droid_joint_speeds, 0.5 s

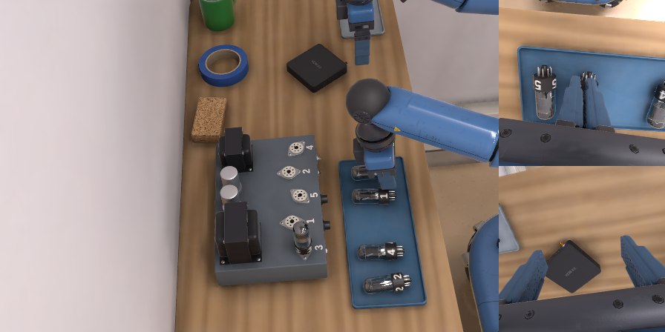R joints 10 15 99 0 -114 -10, 508 -289 117, 0 0 -100, 0 100 0, 94. L joints -23 21 78 3 -109 17, 489 31 59, -17 1 -99, 11 99 -1, 7. Torso joints 723. Camera 635 886 1217, 8 -62 -78, -99 2 -11

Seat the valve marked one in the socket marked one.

[0.00, 0.00, 0.00, 0.00, 0.00, 0.00, 0.00, 0.08, -0.06, 0.03, -0.01, 0.03, -0.09, 0.91, 0.000]
